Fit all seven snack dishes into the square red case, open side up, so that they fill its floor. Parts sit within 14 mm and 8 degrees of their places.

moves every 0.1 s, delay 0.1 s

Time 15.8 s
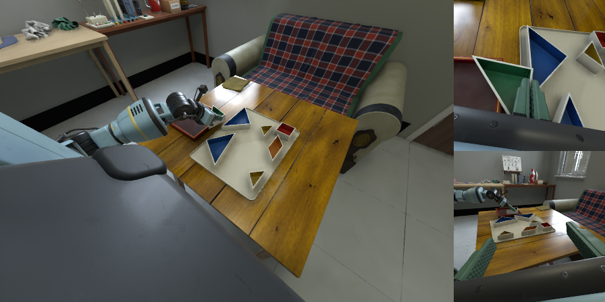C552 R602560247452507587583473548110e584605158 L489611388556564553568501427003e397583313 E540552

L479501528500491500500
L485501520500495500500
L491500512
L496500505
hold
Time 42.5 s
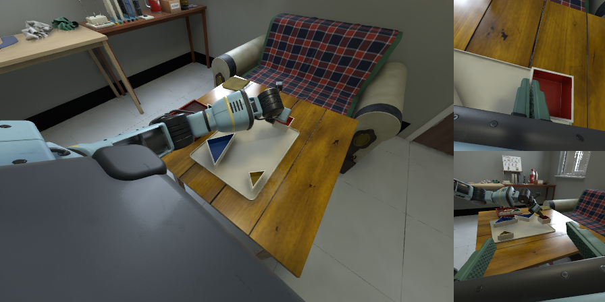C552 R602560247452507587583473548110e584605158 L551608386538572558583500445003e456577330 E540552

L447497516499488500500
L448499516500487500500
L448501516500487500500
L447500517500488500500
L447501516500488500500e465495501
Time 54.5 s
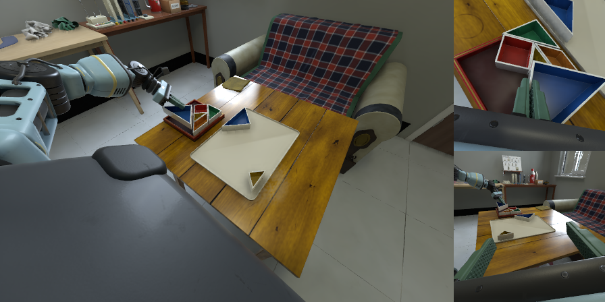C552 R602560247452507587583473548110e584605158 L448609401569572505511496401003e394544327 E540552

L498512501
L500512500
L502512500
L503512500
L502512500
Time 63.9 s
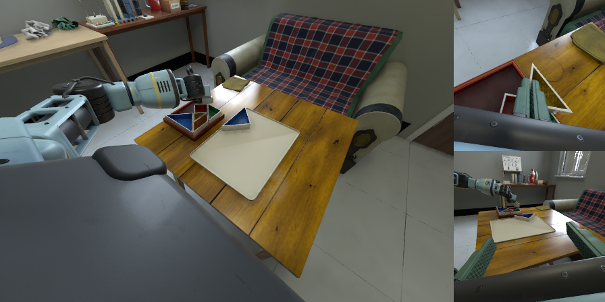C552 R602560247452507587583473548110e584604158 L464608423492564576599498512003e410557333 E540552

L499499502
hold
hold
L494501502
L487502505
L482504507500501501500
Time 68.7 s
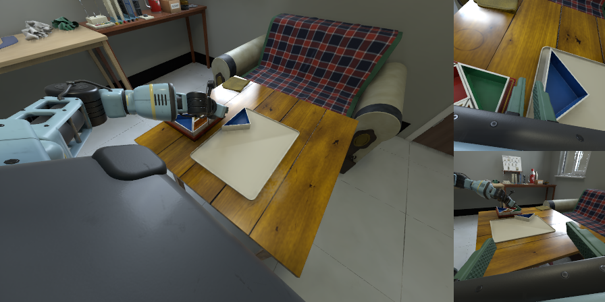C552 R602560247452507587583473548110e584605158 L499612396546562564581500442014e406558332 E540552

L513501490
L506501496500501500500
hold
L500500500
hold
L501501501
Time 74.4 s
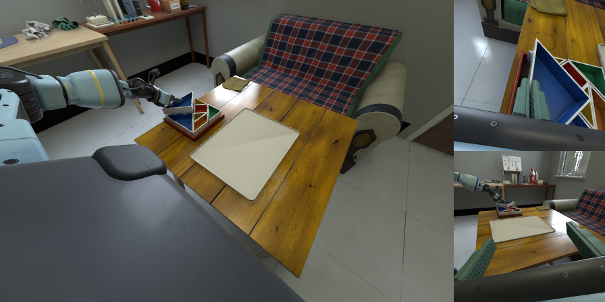C552 R602560247452507587583473548110e584605158 L440610417550563560578498438003e385545320 E540552

L498509506
L499511501500500500500
L500511499
L500511498
L500512498
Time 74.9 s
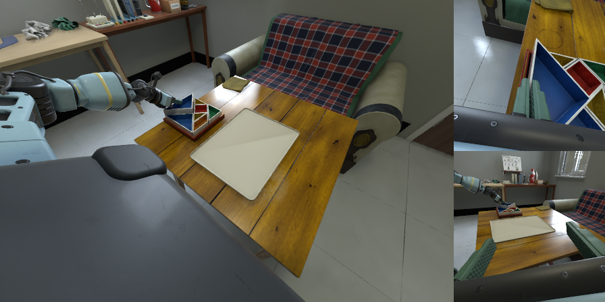C552 R602560247452507587583473548110e584605158 L439616419549563560578499437003e387548322 E540552

L500512500
L500510500
L500508500
L500504500
hold
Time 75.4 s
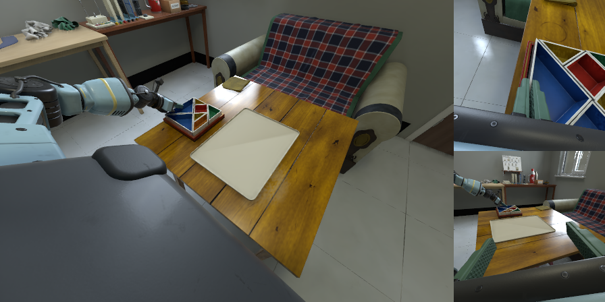C552 R602560247452507587583473548110e584605158 L439621419549563560578499437003e388550322 E540552

hold
L500501500499500501511
hold
hold
L499501500500500500500
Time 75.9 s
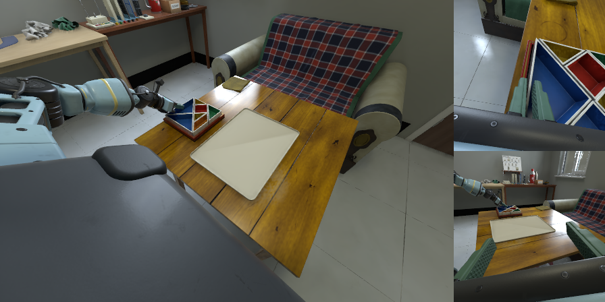C552 R602560248452507587583473548110e584605158 L439621419549563560578499437014e389550323 E540552

hold
hold
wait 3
L500499500
hold
hold
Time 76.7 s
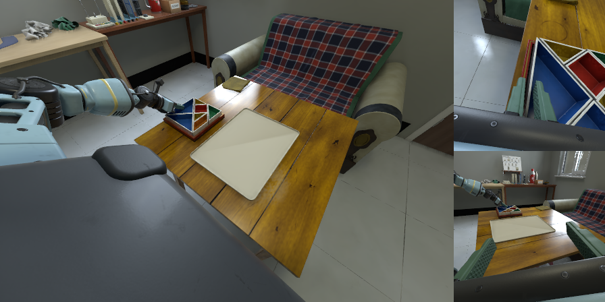C552 R602560247452507587583473548110e584605158 L439621419549563560578499437014e389550322 E540552

hold
L500494500500500500539
L499486500
L497475497
L494467493
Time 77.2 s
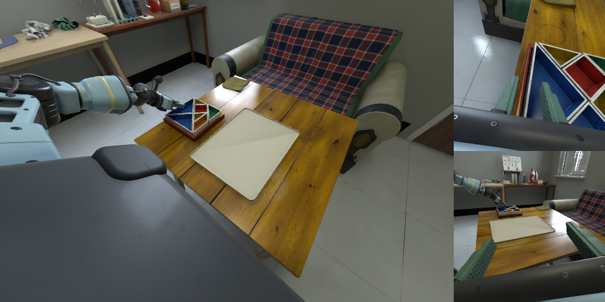C552 R602560247452507587583473548110e583605158 L439615418549563560578499437049e386547321 E540552

L487465485
L481467477
L477471472
L477476472e475482470
L480481476
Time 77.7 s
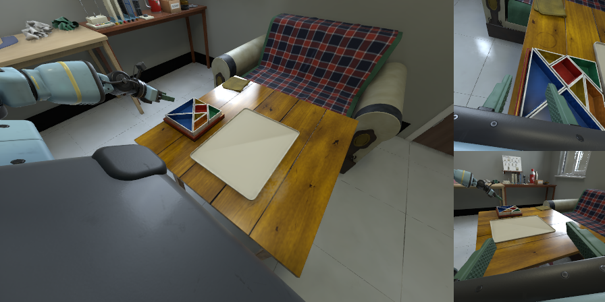C552 R602560247452507587583473548110e584605158 L428598406549563560578499438053e373535308 E540552

L485485481
L490490487
L494494492
L497497496
hold
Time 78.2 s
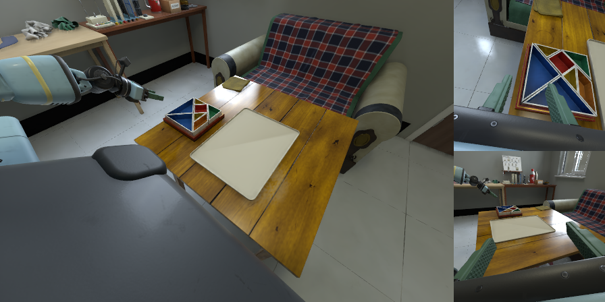C552 R602560247452507587583473548110e584604158 L423593400549563560578499437053e369531301 E540552

hold
hold
hold
hold
hold
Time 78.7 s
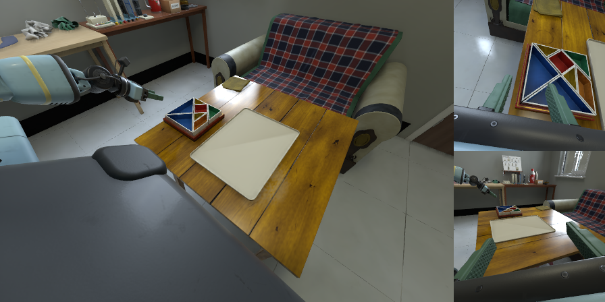C552 R602560247452507587583473548110e584604158 L423593400549563560578498437053e369531301 E540552

hold
hold
hold
hold
hold
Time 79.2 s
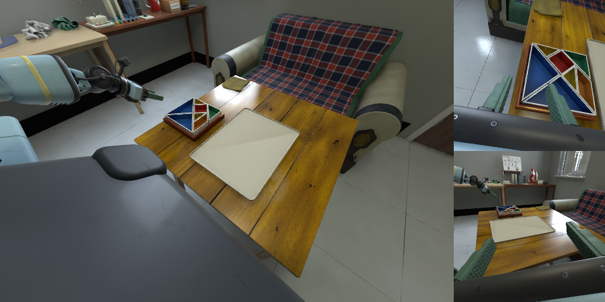C552 R602560247452507587583473548110e584604158 L423593400549563560578498437053e369531301 E540552

done
